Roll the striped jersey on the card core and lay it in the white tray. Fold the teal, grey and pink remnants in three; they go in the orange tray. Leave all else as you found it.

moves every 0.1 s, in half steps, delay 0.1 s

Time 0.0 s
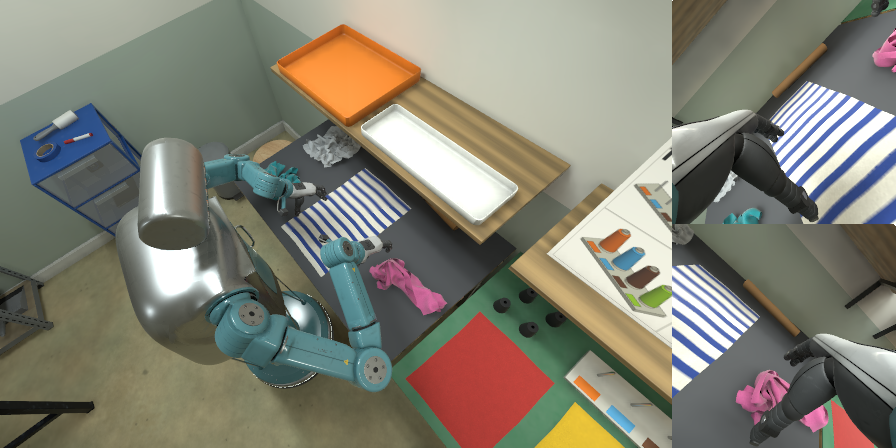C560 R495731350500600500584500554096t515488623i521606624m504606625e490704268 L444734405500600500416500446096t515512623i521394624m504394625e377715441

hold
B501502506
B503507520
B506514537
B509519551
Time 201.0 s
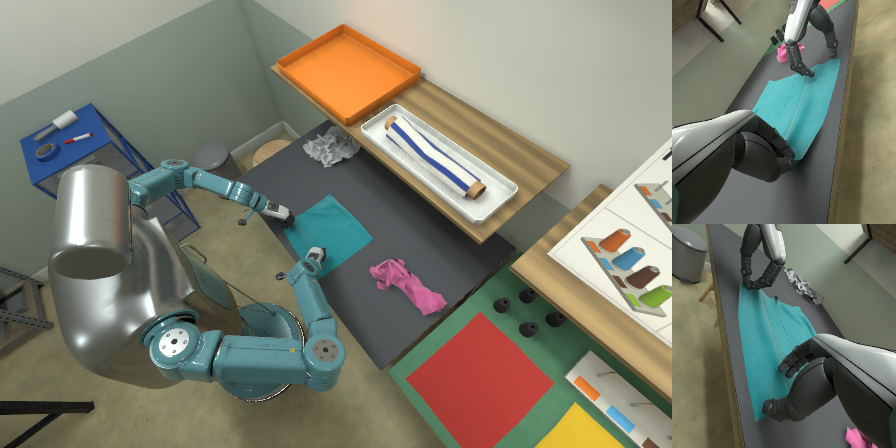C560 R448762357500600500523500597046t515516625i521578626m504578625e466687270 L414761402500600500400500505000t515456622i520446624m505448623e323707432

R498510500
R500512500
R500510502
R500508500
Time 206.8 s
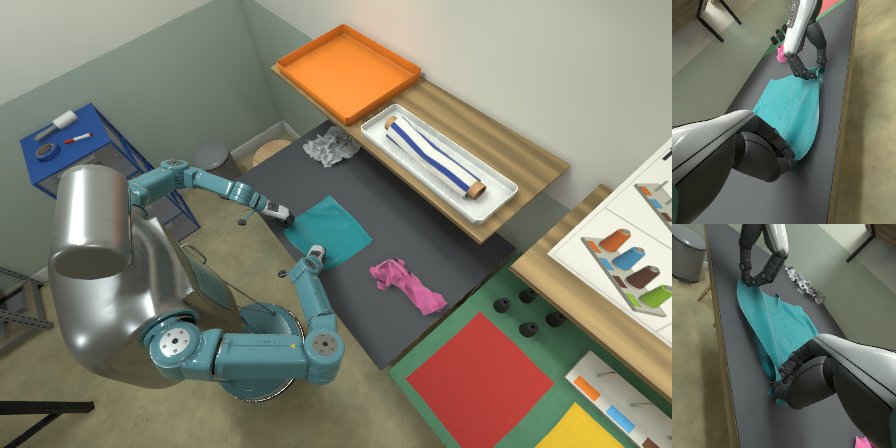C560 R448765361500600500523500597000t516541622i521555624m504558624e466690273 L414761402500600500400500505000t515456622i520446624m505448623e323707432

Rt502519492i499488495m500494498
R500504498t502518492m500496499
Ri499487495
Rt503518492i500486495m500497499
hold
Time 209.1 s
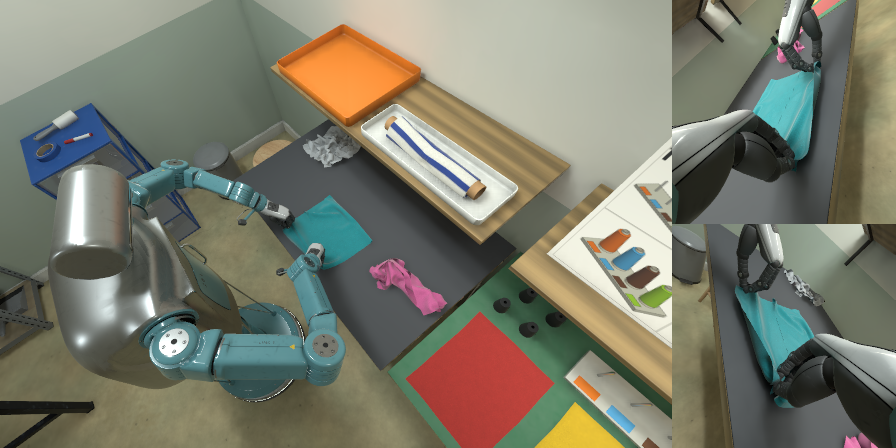C560 R448760360500600500522500598000t514543622i522555624m505553623e466687272 L414761402500600500400500505000t515456622i520446624m505448623e323707432

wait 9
R502494502500500502500 L502494502
R503490504 L504486503500500502500
R509484505498500502500 L507478505
R511482506 L509474507501500504500
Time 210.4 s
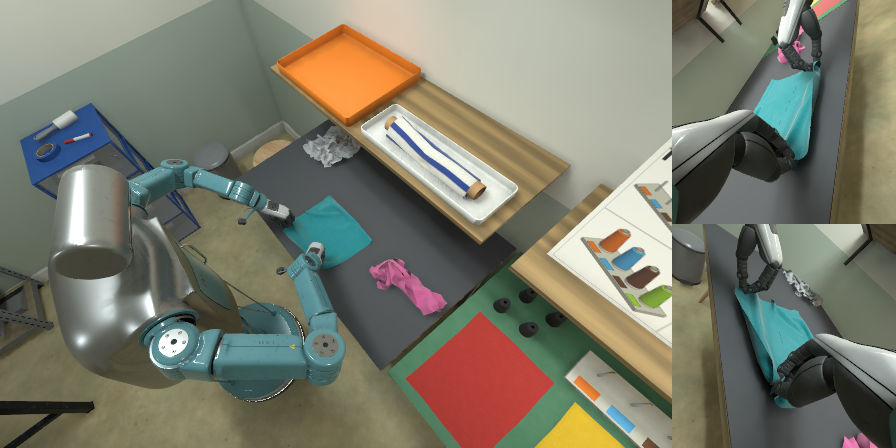C560 R448759361499600499522501598000t514543622i522555624m505553623e467685273 L414759402499600499400499505000t515456622i520446624m505448623e324706433

R513480508496502501500 L511470510501500504500
R515480510 L515470510501500504500m500505498
R517482512496500501500 L517474510499500506500
R518484513496500501500 L518476513499500506500
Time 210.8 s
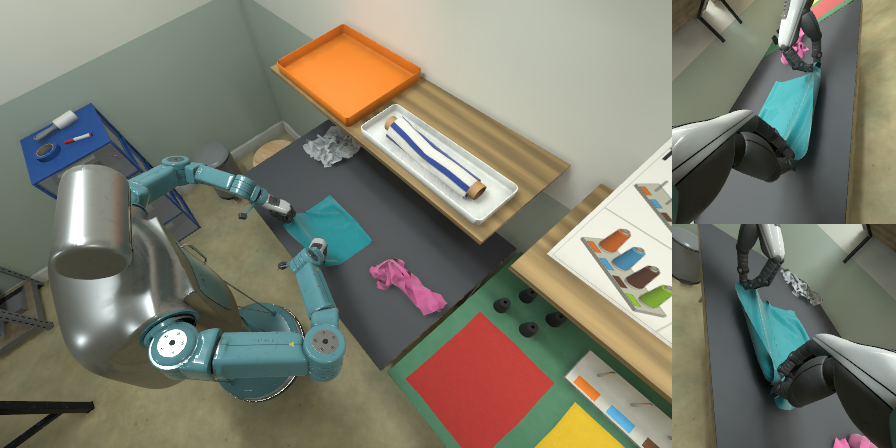C560 R451754363499600497523503597000t514543622i522555624m505553623e468682275 L417753404496600500400496505000t515456623i520446624m504449623e328704434

R518486513494500501500 L520478517501500506500
R520486513494500501500 L524480517501500506500
R522488515494500501500e503476525 L526484520501500506500
R526490518494500501500e502478527 L528484520501500506500
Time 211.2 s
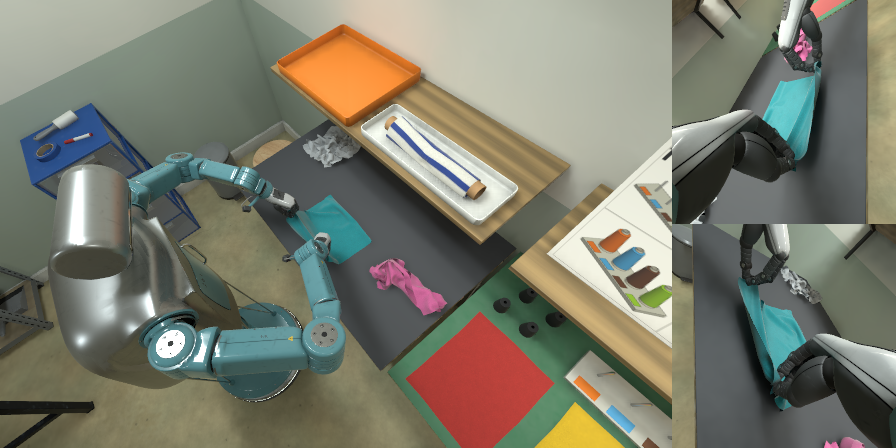C560 R455751365497600492523508597000t514543622i522555624m505553623e468678279 L421748408492600500400492505000t514456623i520446624m504449623e334701435

R524490519492500501500 L530486520501500506500
R524492517492500501500 L529488522501500508500
R526492518494500501500 L529490522501500508500
R526496518494500503500 L532492520501500506500
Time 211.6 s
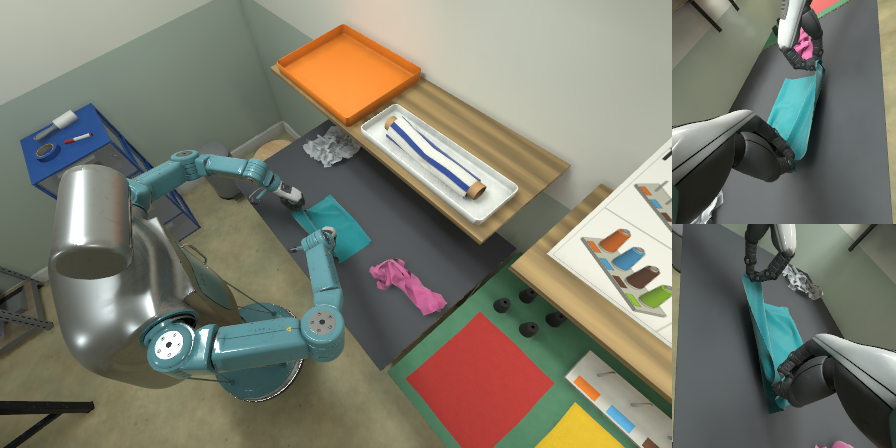C560 R461749369497599487522514597000t514543622i522555624m505553623e468675284 L427745412486599501401486506000t514456623i520446624m504449623e341699434

R526498520494500501500 L532496520501500506500
R524500519494500501500 L529500522501500506500
R524502517494500501500 L528504520501500506500
R524504517494500501500 L530506520501500506500
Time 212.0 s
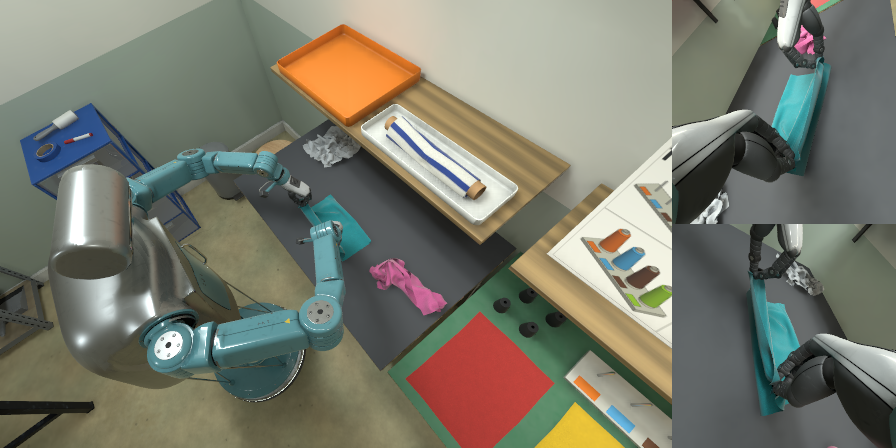C560 R466749373495598482522519596000t514543622i522555624m505553623e467675290 L433745417481598501402481506000t514456623i520446624m504449624e349697432

R524506517494500501500 L530510520501500506500
R522510517494500501500 L530512520501500506500
R522512517494500501500 L530514520501500506500
R522512515494500501500i498485494 L528516520501500506500i500515494
